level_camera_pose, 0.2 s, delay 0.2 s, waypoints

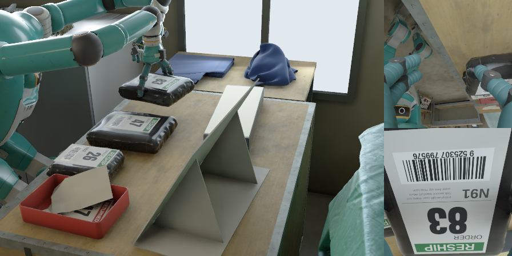R -140 608 1528, 1 100 0, 48 0 88, 126, tips 0 -90 135, 12 89 136, -12 89 137. L -188 573 1707, -28 86 -43, 77 -7 -64, 69, tips 0 44 145, 12 -42 147, -12 -43 146. Base. Camera 713, -1 45 89, 100 3 0
R465652632501600500548500588126t500500500i500500500m500500500 L453643677472586457577493436069t500500500i500500500m500500500 B500500500

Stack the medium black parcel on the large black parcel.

R457652610501600500544500590126t500529511i500477510m500478509 L453643676471586458576494436070t500499500
